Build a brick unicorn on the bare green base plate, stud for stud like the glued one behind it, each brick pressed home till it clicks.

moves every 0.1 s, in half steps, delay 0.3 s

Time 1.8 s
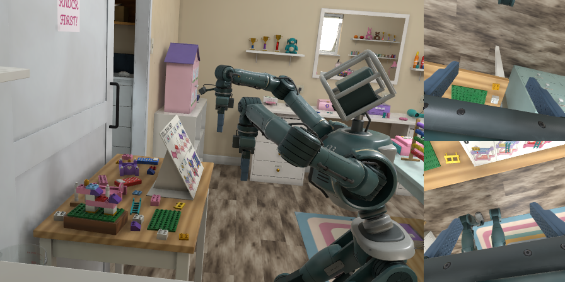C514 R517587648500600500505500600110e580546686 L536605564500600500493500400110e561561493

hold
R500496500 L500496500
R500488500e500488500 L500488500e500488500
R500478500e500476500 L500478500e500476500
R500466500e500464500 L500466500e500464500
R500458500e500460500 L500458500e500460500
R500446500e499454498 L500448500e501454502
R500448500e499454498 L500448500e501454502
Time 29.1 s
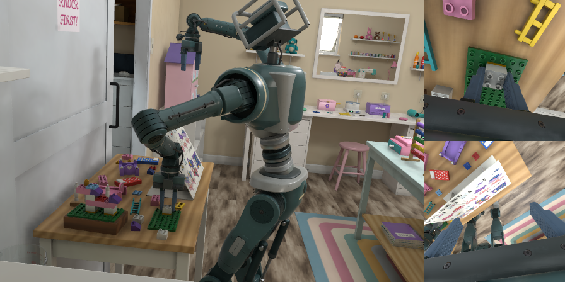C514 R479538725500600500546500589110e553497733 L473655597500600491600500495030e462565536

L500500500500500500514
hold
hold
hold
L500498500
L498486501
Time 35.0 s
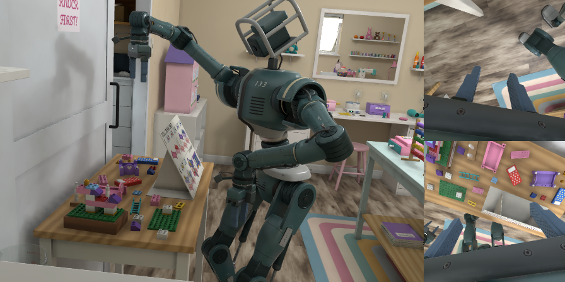C514 R435544640500600500450500586110e468503707 L535648564500600500557501582044e592565524

R496518509500506500460
R491536519500514500460
R482560534500524500460
R478576543500534500460
R475594552500546500460
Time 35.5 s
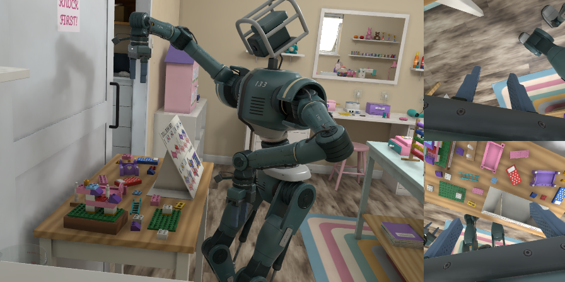C514 R435546641499600500452500588105e468503707 L535648564499600500557501582044e592565524

R470604558500554500460
R469610560500562500460e480564555
R469610562500566500466e481568553
R468608567500570500500e487572553
R469604570500572500500e497562551
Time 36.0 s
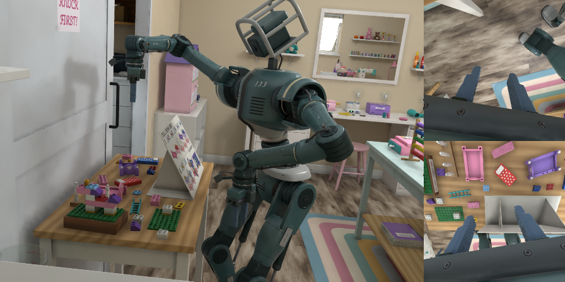C514 R428569654500600500488500599060e465512719 L535648564499600500557501582044e592565524

R469600577500574500500e501566551
R469594585500576500500e507558550
R467586592500576500500e514554550
R468578598501574502500e517552549
R468570604501572502500
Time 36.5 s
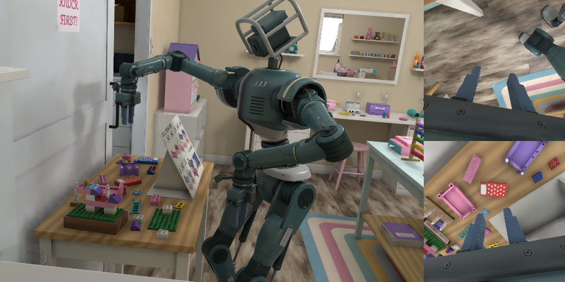C514 R420596672500600500551500586030e462529732 L535648564500600500557501582044e592565524

R469564610500568500500
R470558612500564500500
R470556612500560500500
R470558612502554499500
R469564610502546499500
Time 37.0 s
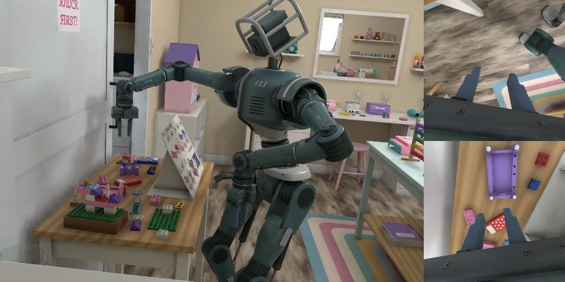C514 R411616699500600500593500537030e467542745 L534648564499600500557501582044e592564524

R470570603501530502500
R472574597501514502500
R476572579
R480568557
R487554537
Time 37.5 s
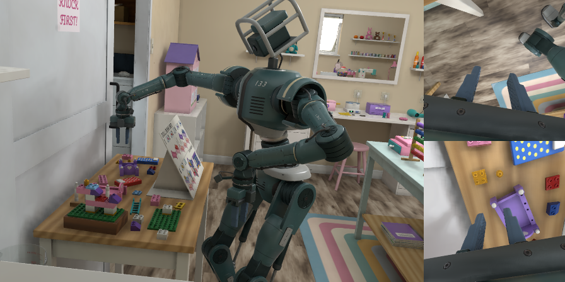C514 R403632727500600500600500498030e469548749 L534648564500600500557501582044e592564524

R492538523
R495518512501500502500
hold
R500500500
hold
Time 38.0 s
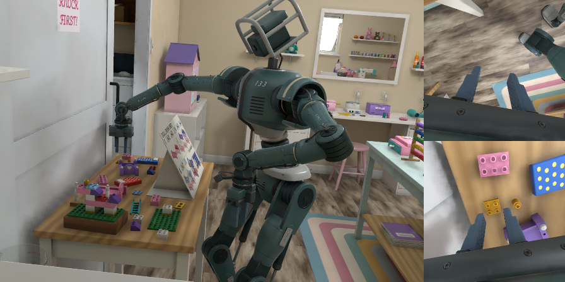C514 R399647739500600500600500498030e466556744 L535648564500600500557501582044e592564524

R500504500
R497516497
R496528493
R495538491
R496542493
R497536495
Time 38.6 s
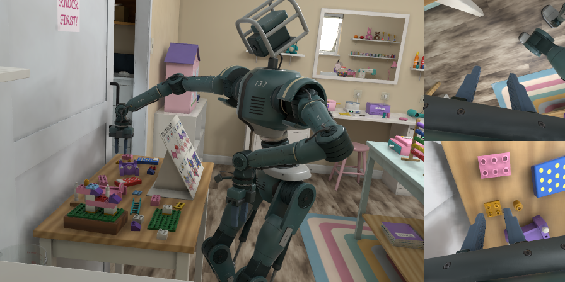C514 R399648739500600500600500498030e465557743 L535648564500600500557501582044e592564524

R498526499
R500512500
hold
hold
hold
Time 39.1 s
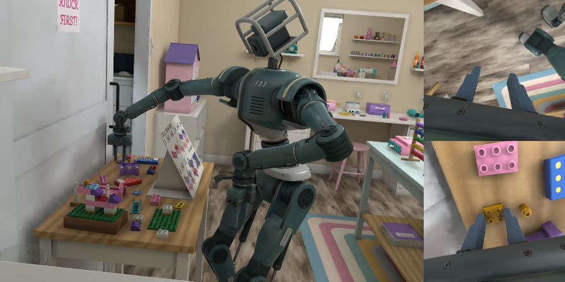C514 R398658737500600500600500498030e463564737 L534648564500600500557501582044e592564524

R500500500500500500470
hold
hold
hold
hold
hold
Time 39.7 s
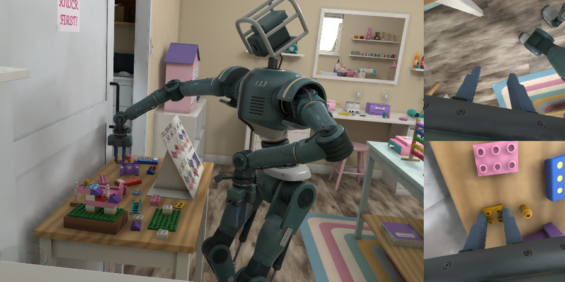C514 R398658737500600500600500498025e463564737 L535648564500600500557501582044e592564524

R499482498
R501458496
R507432486
R514416474
R517412446
R519422418
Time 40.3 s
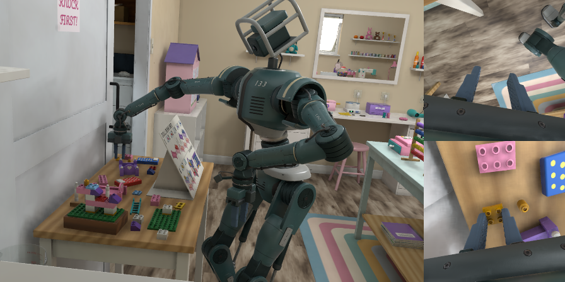C514 R398652737500600500600500498024e463561739 L534648564500600500557501582044e592564524

R518448391
R519476377499502498500e480480472 Le498500501
R519494369e472484458
R523498370e468490451
R529500370e472492451
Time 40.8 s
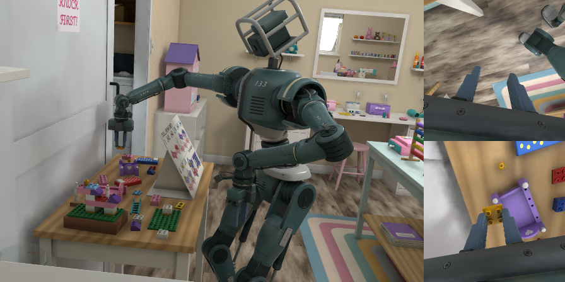C514 R403634717499600500600501498024e467550746 L535648564500600500557501582044e592564524

R536500372e474492449
R543502376e472494443
R550502379e477492444
R555500380e477492438
R555500382500502500500
